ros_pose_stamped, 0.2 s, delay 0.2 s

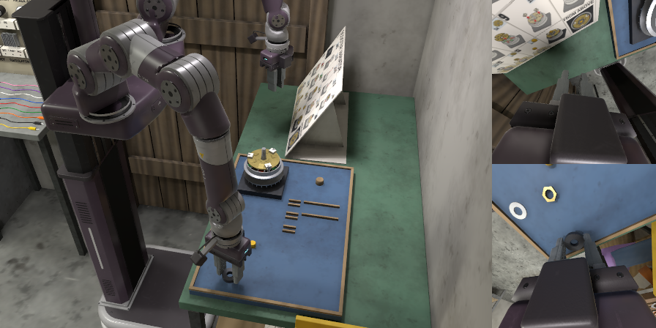R 387 -364 903, 0 0 -100, 94 -33 0, 37. L 388 246 1053, -1 0 -100, -57 -82 0, 22. Base. Camera 601 -1057 1849, -18 74 -65, 98 22 -2
right_pose: {position: {x: 0.3875, y: -0.3639, z: 0.9034}, orientation: {x: 0.816, y: 0.577, z: 0.000, w: 0.000}}
right_gripper: {position: 0.0368}
left_pose: {position: {x: 0.3878, y: 0.2461, z: 1.0535}, orientation: {x: 0.954, y: -0.299, z: -0.005, w: 0.001}}
left_gripper: {position: 0.0219}
base: {forward: 0.0000, left: 0.0000, turn_left: 0.000}

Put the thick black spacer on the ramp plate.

right_pose: {position: {x: 0.3896, y: -0.2662, z: 0.9429}, orientation: {x: 0.791, y: 0.612, z: -0.001, w: -0.002}}
right_gripper: {position: 0.0289}
left_pose: {position: {x: 0.3875, y: 0.2471, z: 1.0533}, orientation: {x: 0.954, y: -0.299, z: -0.004, w: 0.002}}
